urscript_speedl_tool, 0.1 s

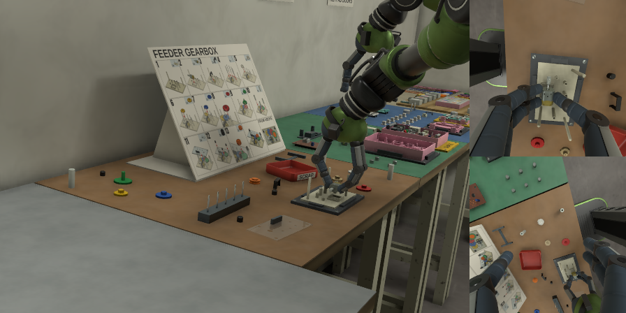R 320 185 1430, 1 100 0, 70 -1 -72, 109, tips 0 -64 146, 12 62 146, -12 62 146. L 234 347 1212, -2 100 -3, -86 0 51, 14, tips 0 16 145, 12 -16 146, -12 -15 146. Base. Camera 391, 2 25 97, 100 -9 0

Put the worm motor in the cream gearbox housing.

speedl(in_tool([0.000, 0.000, 0.000, 0.00, 0.00, 0.00]), a=5) # right
rq_move(33) # right
set_thumb([0.000, 0.000, 0.000]) # right
set_index([0.000, 0.000, 0.000]) # right
set_middle([0.000, 0.000, 0.000]) # right
speedl(in_tool([0.001, -0.002, 0.004, 0.00, 0.00, 0.00]), a=5) # left
rq_move(255) # left
set_thumb([0.000, 0.000, 0.000]) # left
set_index([0.000, 0.000, 0.000]) # left
set_middle([0.000, 0.000, 0.000]) # left
set_base([0.000, 0.000, 0.00])
